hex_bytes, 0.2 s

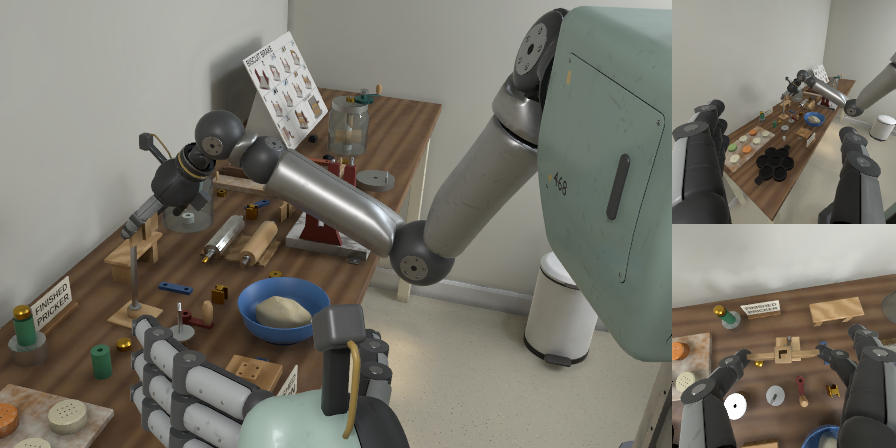R -295 570 1058, -60 77 21, 34 0 94, 73, tips 0 -47 145, 23 78 145, 0 44 146, -23 78 145. L -29 288 354, -36 13 92, 93 11 35, 126, tips 0 76 145, 23 -74 147, 0 -74 147, -23 -74 147. Base. Camera 792, 3 47 88, 100 -6 0

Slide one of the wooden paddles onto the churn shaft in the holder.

89783A8B57BE7F18128848008008008008008008008008008008008007FE7FE7FA800800800000800800800800800800800800800800800800800800800
